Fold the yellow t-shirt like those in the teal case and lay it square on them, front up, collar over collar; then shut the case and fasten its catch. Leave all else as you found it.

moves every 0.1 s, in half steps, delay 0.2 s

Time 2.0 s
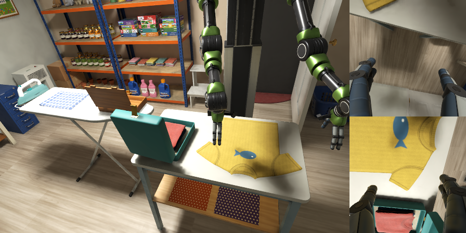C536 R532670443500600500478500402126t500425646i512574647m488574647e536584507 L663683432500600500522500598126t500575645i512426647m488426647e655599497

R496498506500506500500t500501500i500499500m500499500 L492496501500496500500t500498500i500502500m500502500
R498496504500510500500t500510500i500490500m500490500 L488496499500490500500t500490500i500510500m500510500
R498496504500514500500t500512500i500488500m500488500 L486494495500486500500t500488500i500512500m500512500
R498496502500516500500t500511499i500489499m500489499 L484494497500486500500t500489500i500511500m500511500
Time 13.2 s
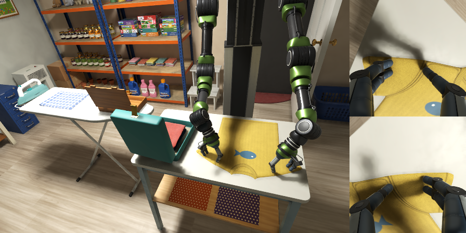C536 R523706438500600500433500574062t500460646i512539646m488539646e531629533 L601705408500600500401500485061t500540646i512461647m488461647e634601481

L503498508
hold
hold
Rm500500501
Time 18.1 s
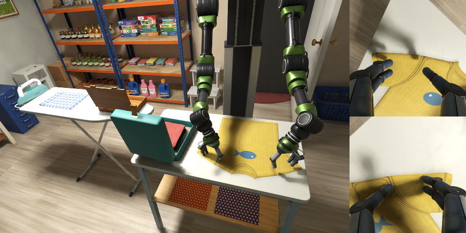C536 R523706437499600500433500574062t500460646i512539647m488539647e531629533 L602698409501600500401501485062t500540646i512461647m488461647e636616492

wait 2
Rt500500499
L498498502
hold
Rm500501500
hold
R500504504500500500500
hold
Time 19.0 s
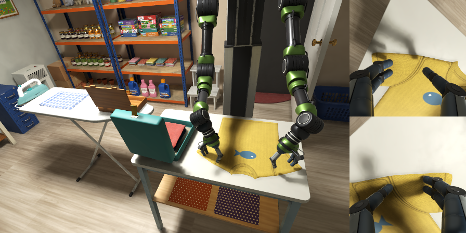C536 R523706438499600500433499574062t500460645i512539647m488539647e531629533 L601698409501600500401501485062t500540646i512461647m488461647e636615492

hold
R500502504 L500500502
Re500508498 L500508502e500504494
Re500520500 L500518502e500516496
Rt500500501e500534502 L500528504e500528496
Re500538502 L500532504e500532496
Re500536502 L500532502e500530496
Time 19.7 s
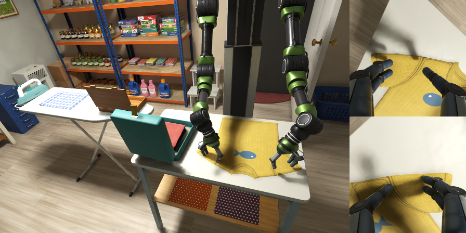C536 R523706438499600500433499574062t500460645i512539647m488539647e531632533 L601700408501600500401501485062t500540646i512461647m488461647e636618492

R500504504 L500526502e500524496
hold
hold
hold
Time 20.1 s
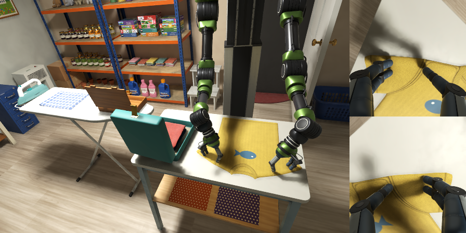C536 R523706438499600500433500574062t500460646i512539647m488539647e531638534 L601705408501600500401501485062t500540646i512461647m488461647e636623492

hold
Rm500500499 L500500504
Rt500500499i500500499 L500502502
L500504502
L500506502
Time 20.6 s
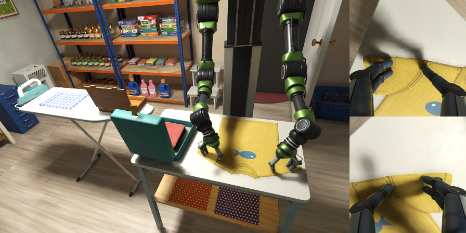C536 R523706438500600500433500574062t500460646i512539647m488539646e531638534 L601706409501600500401501485062t500540646i512461647m488461647e636623492

R500504502 L500506504
Ri500500501m500500501 L500506504
hold
Rt500500501
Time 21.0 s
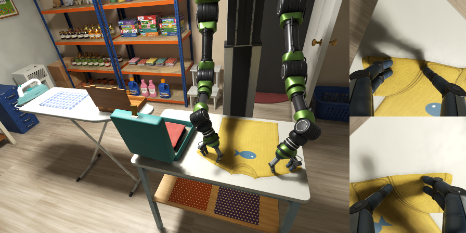C536 R523706438500600500433500574062t500460645i512539646m488539646e531638534 L601706408501600500401501485062t500540646i512461647m488461647e636622491

R502506502
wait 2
R500506504
hold
Rm500500501
hold
Lm500501500
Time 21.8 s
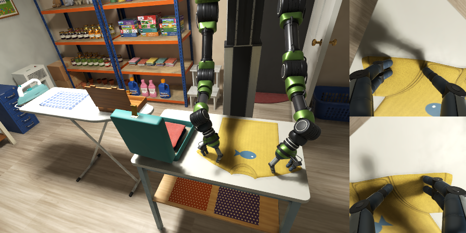C536 R523706438499600500433500574062t500460646i512539647m488539647e531638534 L601706408501600500401501485062t500540646i512461647m488461647e636622491

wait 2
R502506502t500505500i500495500m500495500 L500504504t500495500i500505500m500505500
R504504500 L496504504
R506504498i500495500 L494504502t500495500
R506504498t500505500i500495500m500495500 L492504503t500495500i500505500m500505500
R506506498t500505500i500495500m500495500 L492504503t500495500i500505500m500505500
R506504498t500505500i500495500m500495500 L492504505t500495500i500505500m500505500
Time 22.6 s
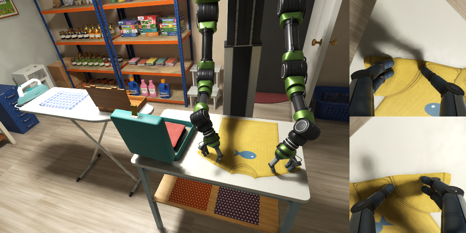C536 R524706437499600500433500574054t500464646i512534647m488535647e532638533 L600706408501600500401501485053t500535646i512464647m488464646e635621490

R508504495t500505500i500495500m500495500 L492504505t500495500i500505500m500505500
R508506495t500505500i500495500m500495500 L494504502t500495500i500505500m500505500
R508506495t500505500i500495500m500495500 L492506503t500495500i500505500m500505500
R508504497t500505500i500495500m500495500 L492504503t500495500i500505500m500505500
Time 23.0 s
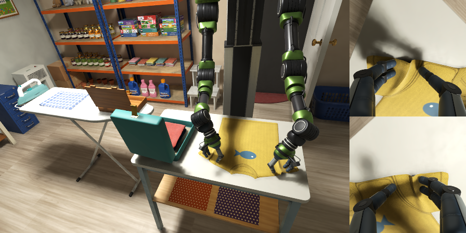C536 R525706436500600500433500574044t500469646i512529647m488531647e532637533 L599706408501600500401501485043t500530646i512469647m488469646e635621490

R506504498t500505500i500495500m500495500 L492504505t500495500i500505500m500505500
R506506496t500505500i500495500m500495500 L494506504t500495500i500505500
R506506496t500505500i500495500m500495500 L494504504t500495500i500505500m500505500
R508504495t500505500i500495500m500495500 L492504503t500495500i500505500
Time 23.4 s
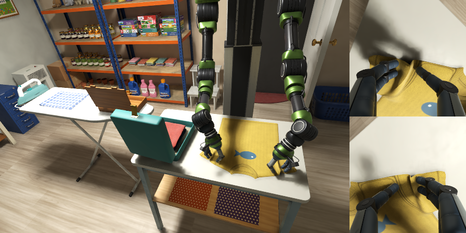C536 R526706435500600500433500574034t500474646i512524647m488526647e532637532 L597706408501600500401501485034t500524646i512474646m488473646e634619489

R508504497t500505500i500495500m500495500 L492504503t500495500i500505500m500504500
R506506498t500505500i500495500m500495500 L492504503t500495500i500504500m500504500
R506506498t500505500i500495500m500495500 L492504505t500495500i500504500m500504500
R506506498t500505500i500495500m500495500 L492504505t500495500i500504500m500504500
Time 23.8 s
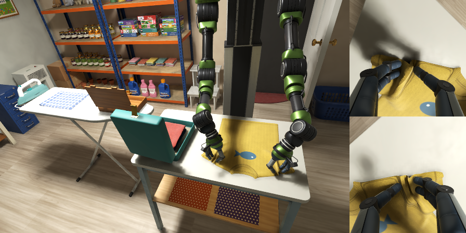C536 R527706434500600500433500574023t500480645i512518647m488521647e532636531 L596706407501600500401501485023t500519645i512480646m488477646e633618488

R506506498t500505500i500495500m500495500 L492504505t500495500i500504500m500504500
R506506498t500505500i500495500m500495500 L494504504t500495500i500504500m500504500
R506506498t500505500i500495500m500495500 L494504504t500495500i500504500
Rt500505500i500495500m500495500 Lt500496500i500504500m500504500
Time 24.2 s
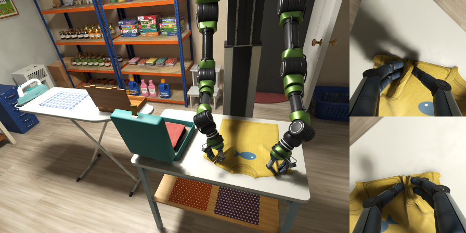C536 R527706433500600500433500574012t500485645i512513647m488516646e532636530 L595706407501600500401501485013t500513645i512484646m488481646e632616487

Rt500505500i500495500m500495500 Lt500495500i500504500
R502504502t500505500i500495500m500495500 Lt500495500i500504500m500503500
Rt500500499i500494500m500495500 Li500504501m500503501
Rt500499500i500494500m500495500 Lt500495500i500504501m500503501
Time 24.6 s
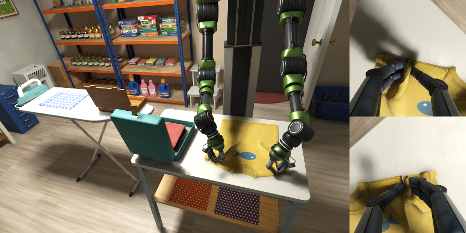C536 R528706432500600500433500574005t500488646i512510647m488511647e533635529 L594706407501600500401500485005t500508645i512488646m488484646e632616487

Ri500498499m500494500 L502506506t500495500i500504500m500504500
Rm500494500 Lt500494500i500506500m500505500
Rm500494499 L502506506t500499499i500502499m500505500
R502506502m500493499 Lm500505500
Rt500512495i500491496m500491496 Lm500506500
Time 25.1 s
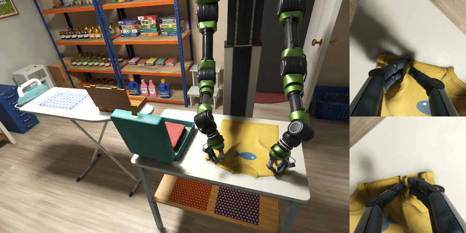C536 R528706432499600500433500574004t500486646i512508647m488506647e533635529 L594706407501600500401500485000t500506647i512489648m488487647e631615486

Rt500523488i500482491m500483490 Lm500506499
Rt500532481i500475486m500476485 Lt500494497i500504498m500504498
Rt500530482i500477487 Lt500483491i500513494m500512494
Ri500478488 Lt500473483i500521489m500520489
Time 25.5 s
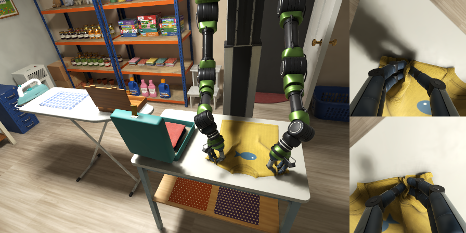C536 R528706432499600500433500574000t500488645i512505645m488504646e533635529 L594706407501600500401501485000t500507646i512490647m488491647e632615486

Lt500470480i500524488m500523488
Rm500478487
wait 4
R500494504498498502500 L503494508498500502500
R502482504496498502500 L503484508494500502500
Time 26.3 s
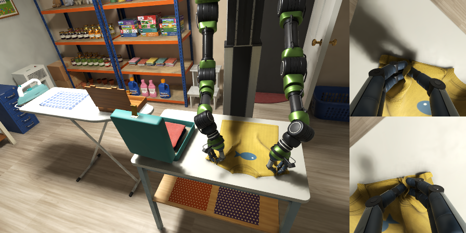C536 R528706432500600500433500574000t500489644i512504645m488504646e533635529 L594706407501600500401501485000t500505644i512491646m488492645e632615486

R502472502492498503500 L503472510492500505500
R502462502490500503500 L503462508490500505500
R502456502486500503500 L503454508488498505500
R502450502484500505500 L501452508484498505500
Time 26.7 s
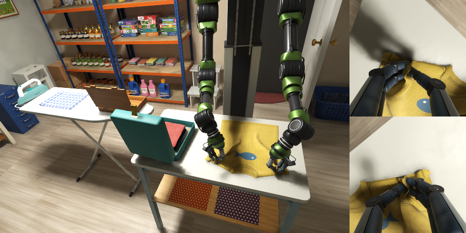C536 R528703432498600497432501573000t500489644i512504645m488504646e533637532 L594703407498600496401498485000t500505644i512491646m488493645e634624493

R500446502481498508500 L500448506481500508500
R500442502477500510500 L500444506477500510500
R500440502473500510500 L500438504473500510500
R500436502471500510500 L500436506471500510500
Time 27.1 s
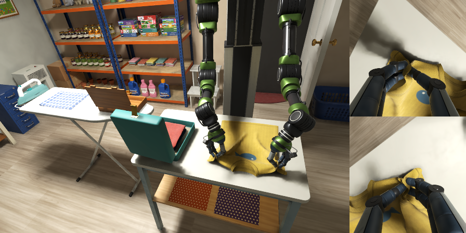C536 R528694432494599486432506573000t500489644i512504645m488504646e535641538 L594695408495599486401492485000t500505644i512492646m488493645e636632502

R500436502471500510500 L498436504469500510500
R498436502471500510500 L498438504469500510500
R498442500471500510500 L498442502471500510500
R498448500471500510500 L500446502473500510500
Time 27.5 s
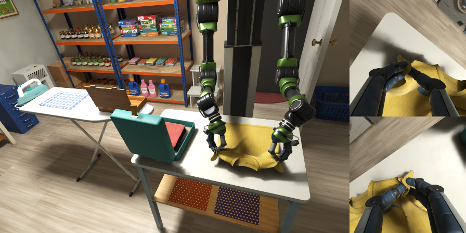C536 R528684432489595470431514571000t500489644i512504645m488503646e537645546 L594684408489594469402484487000t500505644i512492646m488493645e639639511

R500454500475500510500 L500454500475500510500
R500462502477500510500 L500462500477500508500
R500466500481500508500 L500468498481500508500
R498474502482500505500 L500472498482500505500
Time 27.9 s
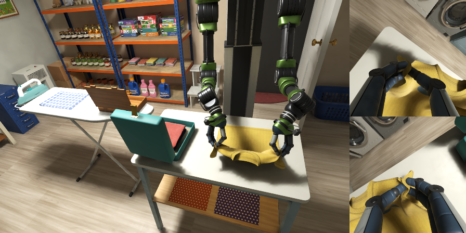C536 R527675431483588456430521568000t500489644i512504645m488503646e538647552 L593676408483588455403477490000t500505644i512492646m488493645e640642517

R498476500484500505500 L500476498486500505500
R498482502488500505500 L500482500488500505500
R500488502492500503500 L500488502
L500494502494500502500
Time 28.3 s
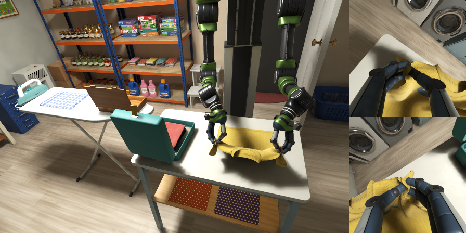C536 R527671431480583448429525566000t500489644i512504645m488503646e539648555 L593672407481583448404473492000t500505644i512492646m488493645e641644520

R500498502498500500500
hold
hold
L500498502
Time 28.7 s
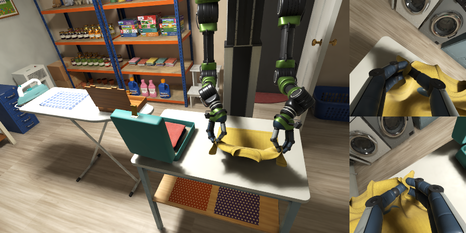C536 R527671431480582447429526566000t500489644i512504645m488503646e539649556 L593671407480582446404472493000t500505644i512492646m488493645e642644521

hold
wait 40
R500490502496500502500 L500490500496500500500
R500480500492500503500 L498480500494500502500
R498472500488500503500 L498472498490500503500i500523488
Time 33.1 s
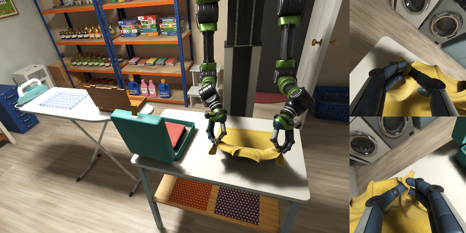C536 R527671431480582447429526566000t500489644i512504645m488503646e539649556 L593671407480582446404472493000t500505644i512491646m488493645e642644521

R498466498488500503500 L498468498488500505500
R496466498486500505500 L498464498486500505500
R496460496485500507500 L496460496484500505500
R496456496483500507500 L496456494482500505500
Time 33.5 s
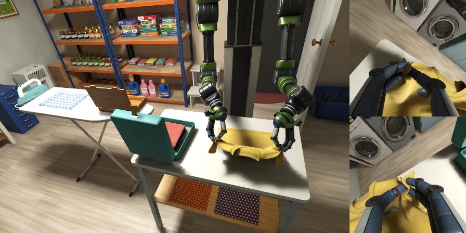C536 R527667430479579442429528564000t500489644i512504645m488503646e539649557 L593667406478578442405470494000t500505644i512491646m488493645e642645522

R496450494481500508500 L493450492480502506500
R493446492479500508500 L493444490479502508500
R491440489477500508500 L491438489477500508500
R491436487475500508500 L491434487475500510500
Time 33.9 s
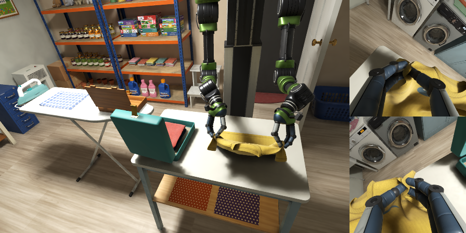C536 R526659429475571435427531561000t500489644i512504645m488503646e539649559 L592659405476571434406466498000t500505644i512491646m488493645e642645523

R489430485471500510500 L489430485473500510500
R489426485471500510500 L489426483471500510500
R489424483469500510500 L488424481471500510500
R488420481471500510500 L486420479471500510500
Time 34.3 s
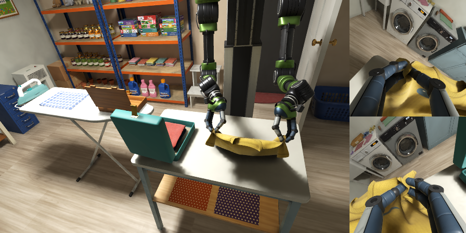C536 R524648426472560425426536556000t500489644i512504645m488503646e539650559 L590648402472560425408461503000t500505644i512491646m488493645e642645524

R486420479471500510500 L486420477471500510500
R486420477473500510500 L486420475473500510500
R484422475475500510500 L486424475475500510500
R486426473475500508500 L486426473477500510500
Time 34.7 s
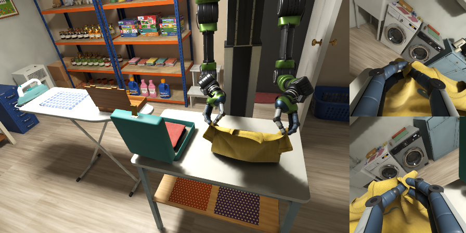C536 R522635422469545416423540550000t500489644i512504645m488503645e539649557 L587635398469545416410457510000t500505644i512491646m488493645e641644522

R486432473477500508500 L486430473477500508500
R486436475479500508500 L486436475479500508500
R486442477481500508500 L486440475481500508500
R486446479483500507500 L488446477483500507500
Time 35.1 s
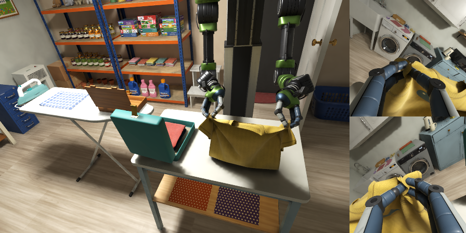C536 R519623417467531411421543544000t500489644i512504645m488503645e538648553 L585623393467532411413454516000t500505644i512491646m488493645e640642517

R488450479484500505500 L488452479484500505500
R488456481486500505500 L491456483486500505500
R491460483488500505500 L491462485488500503500
R493466487490500505500 L491464487488500503500
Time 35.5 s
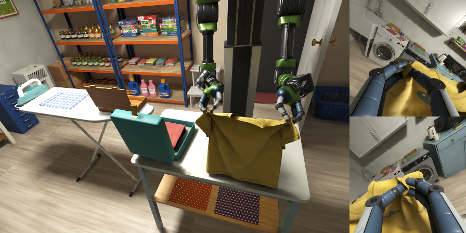C536 R517614413466521408420544540000t500489644i512504645m488503645e536646548 L583614388466521408414453521000t500505644i512491646m488493645e638640514

R493468488490500503500 L493468488490500503500
R495478492 L495478492
L498488498496500502500
hold
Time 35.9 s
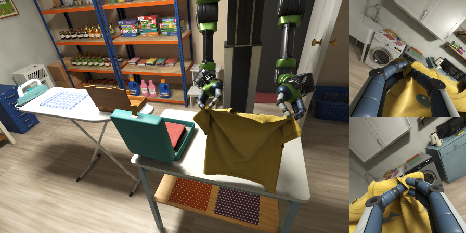C536 R515608410466515407419545537000t500489644i512504645m488503645e535645545 L581608385466515407415452524000t500505644i512491646m488493645e637638511

hold
hold
hold
hold
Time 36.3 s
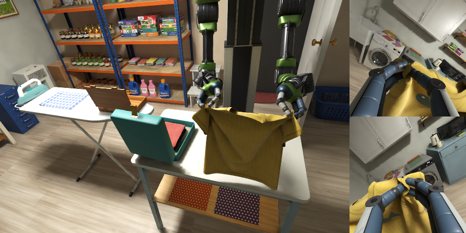C536 R515608410466514407419545537000t500489644i512504645m488503645e535644545 L581607385465514407416452524000t500505644i512491646m488493645e637638511

hold
hold
hold
hold
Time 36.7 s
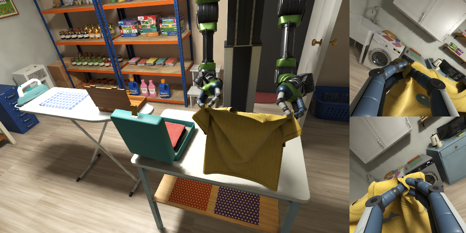C536 R515608410466514407419545537000t500489644i512504645m488503645e535644545 L581608385465514407416452524000t500505644i512491646m488493645e637638511

hold
hold
hold
hold
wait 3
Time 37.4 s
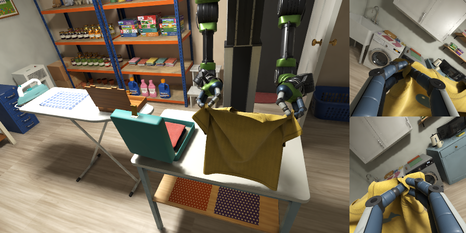C536 R515608410466514407419545537000t500489644i512504645m488503645e535644545 L581608385465514407416452524000t500505644i512491646m488493645e637638511

hold
hold
hold
hold
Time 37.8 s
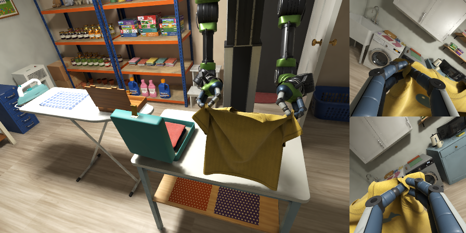C536 R515608410466514407419545537000t500489644i512504645m488503645e535644545 L581608385465514407416452524000t500505644i512491646m488493645e637638511

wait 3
R505502512 L505504512
R508508521 L508508519
R510514529 L510514529
R513518533 L513518533
R515520537 L515522537
R515526541 L515526541
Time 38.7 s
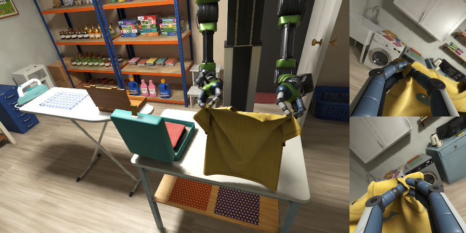C536 R516610413466514407419545537000t500489644i512504645m488503645e536646549 L582610389465514407416452524000t500505644i512491646m488493645e638641514

R518528545 L518530545
R518534549 L518536551
R520542555 L520542555
R521548559 L523548558
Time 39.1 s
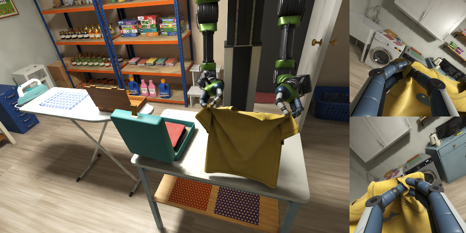C536 R519615420466514407419545537000t500489644i512504645m488503645e538649557 L585615396465514407416452524000t500505644i512491646m488493645e641644522

R521556561 L523554560
R523560562 L523560562
R523566562 L523564562
R523568564 L525568562
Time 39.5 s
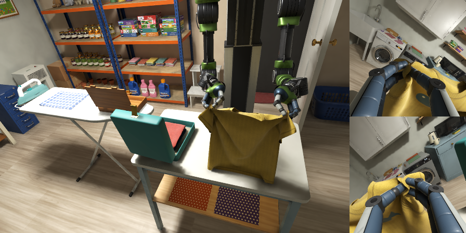C536 R523624430466514407419545537000t500489644i512504645m488503645e541652569 L588624405465514407416452524000t500505644i512491646m488493645e644649533

R523566562500502500500 L525566562
R523562562 L523564562
R521558559 L521560561502502500500
R520556557502500500500 L520556557
